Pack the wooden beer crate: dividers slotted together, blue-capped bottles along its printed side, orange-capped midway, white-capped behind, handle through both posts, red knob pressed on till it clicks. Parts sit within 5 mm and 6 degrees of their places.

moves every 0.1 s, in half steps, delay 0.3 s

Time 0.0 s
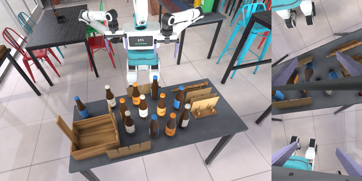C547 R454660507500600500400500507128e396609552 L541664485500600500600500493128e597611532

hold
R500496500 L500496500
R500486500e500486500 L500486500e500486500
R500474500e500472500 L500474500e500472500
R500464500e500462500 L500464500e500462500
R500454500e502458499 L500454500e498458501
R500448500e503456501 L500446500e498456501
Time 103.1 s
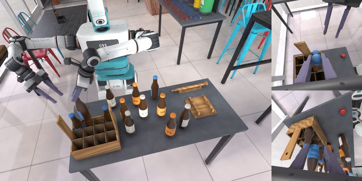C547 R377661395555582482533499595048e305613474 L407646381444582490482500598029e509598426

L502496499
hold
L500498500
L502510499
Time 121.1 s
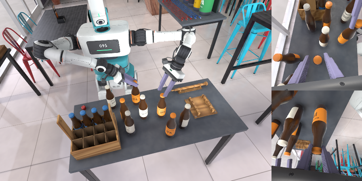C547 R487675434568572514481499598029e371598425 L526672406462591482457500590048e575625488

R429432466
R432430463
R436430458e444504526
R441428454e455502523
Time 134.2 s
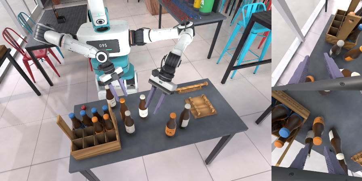C547 R467672400528591468575500566048e379582434 L509661368461584463430499572048e563605462

L577524501498504501500
L552524501498504501500
L525528501
L507524501
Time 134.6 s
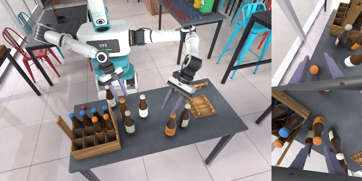C547 R467672400528591468575500566048e379582434 L530666368457582463434500575048e569613467

hold
L500502500
hold
hold
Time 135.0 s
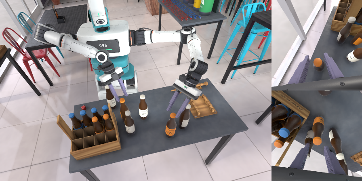C547 R467672400528591468575500566048e379582434 L535671368457582463435500576048e570616468

R500516500
R500532500
R500538500e514506497
R502536499 Le498490501
R500532500 L500500500
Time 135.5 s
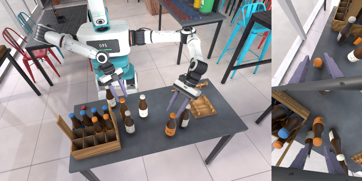C547 R467674400528591468575500566048e380583434 L535671368457582463435500576048e570616468

R498526501
R501514502
hold
R500500500
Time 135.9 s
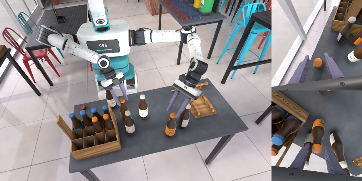C547 R467682400528591468575500566048e383584433 L535671368457582463435500576048e569614468

hold
R499500498500500500460
R500500500500500500460
R500500500500500500460
R500500500500500500460
R500500500500500500490
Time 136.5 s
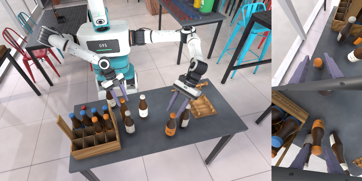C547 R467683400528591468575500566048e383585432 L535671368457582463435500576048e569614468

R500500500500500500490
R500496500500500500490
R500472500
R499442498500502500500
R495410494500506500500
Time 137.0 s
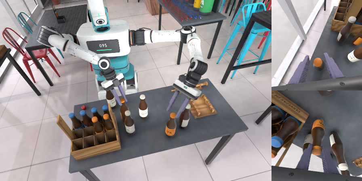C547 R467683400528591468575500566029e383585432 L535671368457582463435500576048e569614468

R489394492502510499500
R483388488502514499500
R478392484502516499500
R478394482504518498500
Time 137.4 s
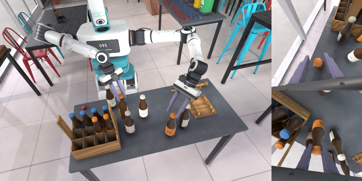C547 R466669399526592469577500564029e380582434 L535671368457582463435500576048e569614468

R476394483504520498500
R473394482504522498500
R470398481503526501500
R466410477505530502500e514474527
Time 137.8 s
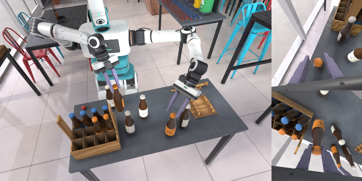C547 R461646396522593470585497553029e375576439 L535671368457582463435500576048e569614468

R460424473505534502500
R456444471503536501500
R455464473503536501500
R455478473504536503500
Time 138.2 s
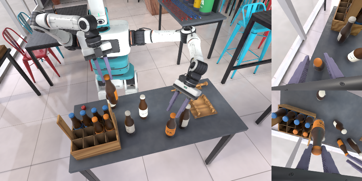C547 R453626392514595472594496534029e376571444 L535671368457582463435500576048e569614468

R455486473504536503500
R455494473502536504500
R456496475502536504500
R456496475502538504500
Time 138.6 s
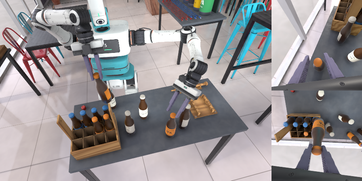C547 R444619386505596472600497507029e379569446 L535671368457582463435500576048e569614468

R455496473502538504500
R455498473500536504500
R456498475497536504500
R456498475497536504500
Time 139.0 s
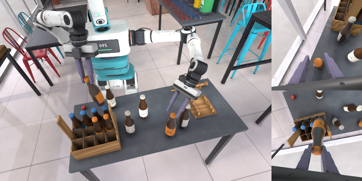C547 R434618380494596473598500479029e381570445 L535671368457582463435500576048e569614468

R456498475498536505500
R458498474498536505500
R456498475496536505500
R456500475494536505500
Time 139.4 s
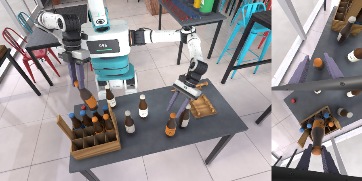C547 R424619374484596475588502453029e383571444 L535671368457582463435500576048e569614468

R456502475494536505500
R456506475494534505500
R456514475492534506500
R456536475492534506500
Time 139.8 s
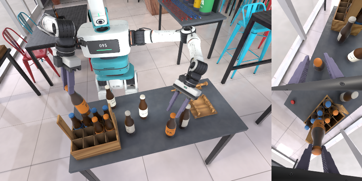C547 R414619368474594478571503430029e387574441 L535671368457582463435500576048e569614468

R462560479493530504500
R470582486495520503500
R478590493497512504500e462524479
R481582498e460530475
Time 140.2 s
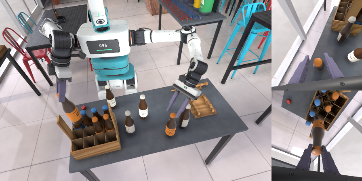C547 R404626362465592480551501414029e388578438 L535671368457582463435500576048e569614468

R482566496
R483546497
R487530500
R492512502e484510495
